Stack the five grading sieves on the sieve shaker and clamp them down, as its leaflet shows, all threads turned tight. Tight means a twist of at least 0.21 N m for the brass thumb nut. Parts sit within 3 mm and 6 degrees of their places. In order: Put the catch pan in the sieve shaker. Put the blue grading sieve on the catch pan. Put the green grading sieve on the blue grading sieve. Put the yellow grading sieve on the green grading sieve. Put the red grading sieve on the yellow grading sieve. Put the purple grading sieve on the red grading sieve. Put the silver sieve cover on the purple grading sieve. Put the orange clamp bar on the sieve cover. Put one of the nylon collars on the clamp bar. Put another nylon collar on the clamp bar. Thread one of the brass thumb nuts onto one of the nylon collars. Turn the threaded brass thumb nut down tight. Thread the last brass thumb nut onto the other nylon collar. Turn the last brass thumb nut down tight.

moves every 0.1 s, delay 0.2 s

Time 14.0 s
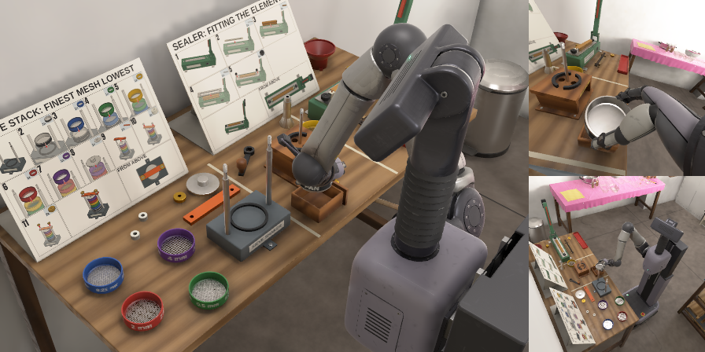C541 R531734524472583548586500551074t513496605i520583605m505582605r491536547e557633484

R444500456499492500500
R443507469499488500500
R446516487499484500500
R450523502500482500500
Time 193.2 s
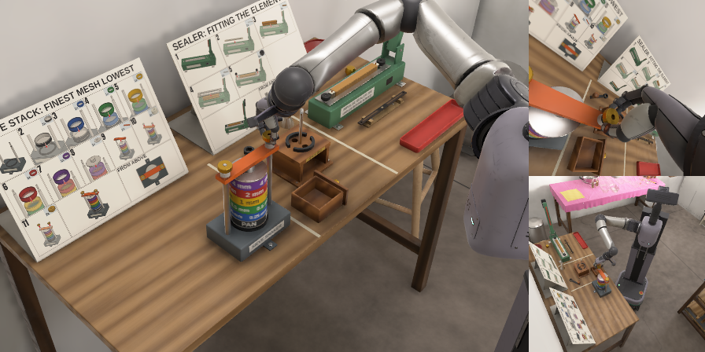C541 R505704521506600502469500595023t512521604i520556605m505556605r492536547e570643540

R502500499501576500500e464476456
R501499499501576500500e470485461
R501499499501577501500
R501499499500577501500
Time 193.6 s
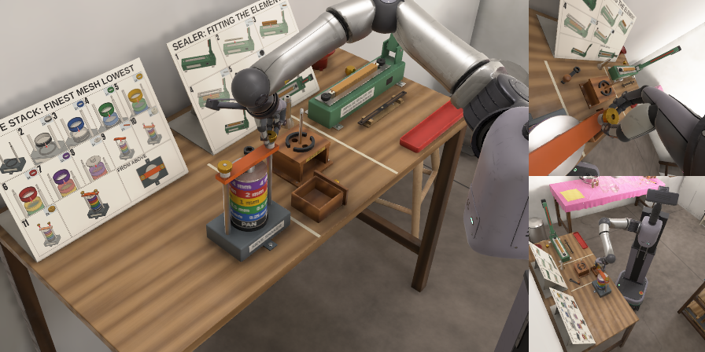C541 R505704521507600498547499588023t513521604i520556605m506556605r492536547e557636528

R501499498500576501500
R501500498500576500500
R501500498500576500500
R501500498499576500500
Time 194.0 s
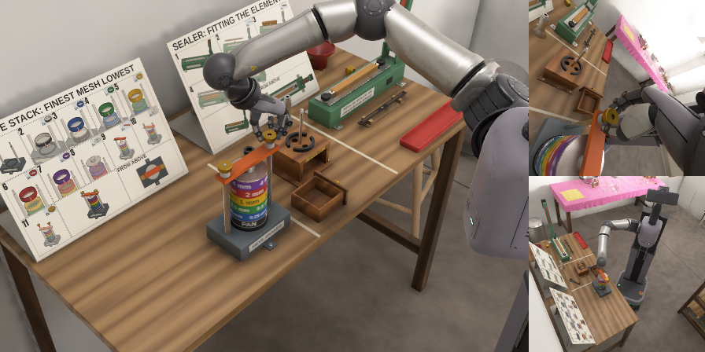C541 R505704521502600495596499527023t513521604i520556605m506556605r492536547e551637522

R501500498499576500500
R501499498499577500500
R501499498499577500500
R501500498499577501500
